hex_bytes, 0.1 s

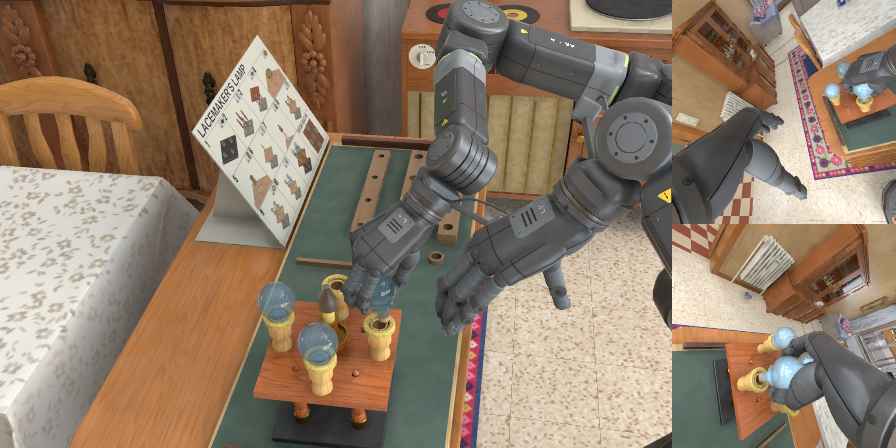R 14 740 788, -21 97 12, -80 -10 -59, 39, tips 16 19 124, 23 72 125, 7 74 126, -10 43 56, -22 42 51. L 140 562 579, 0 100 0, 100 0 4, 96, tips 15 12 123, 21 -106 124, 4 -106 125, -13 -107 122, -28 -104 102. Base. Camera 994, -4 61 79, 100 6 0

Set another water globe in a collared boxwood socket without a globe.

8017FF7F67AF75B7CBBEC800800800800800800800800800800800800800800800800800800800800800000800800800800800800800800800800800800800800800800800800
